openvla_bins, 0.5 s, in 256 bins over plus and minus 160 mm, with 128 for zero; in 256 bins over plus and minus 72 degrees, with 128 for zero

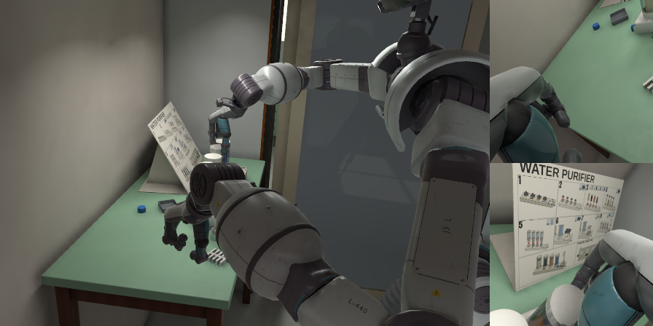R -93 -59 1475, -8 94 32, -55 -31 78, 33, tips 23 21 153, 21 93 155, 9 56 79. L -135 211 940, -6 94 34, 74 27 -62, 18, tips 24 -31 133, 25 -86 136, 9 -54 93. Base. Camera 663, 6 -94 -34

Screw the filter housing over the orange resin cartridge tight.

129 128 127 126 159 140 38 128 128 128 128 128 128 128 128 128 128 128 128 128 128 128 39 128 128 128 128 128 128 128 128 128 128 128 128
